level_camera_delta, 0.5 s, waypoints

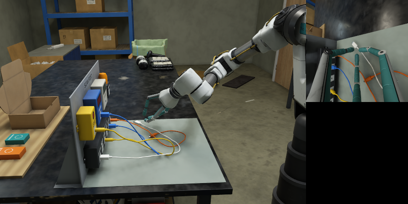R -35 493 1092, -57 71 42, 57 71 -41, 17, tips 0 -18 199, 12 6 200, -12 6 200. Camera 541, -1 36 93, 100 2 0

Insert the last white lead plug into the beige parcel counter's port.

R470538521499510499501t500500500i500501500m500501499
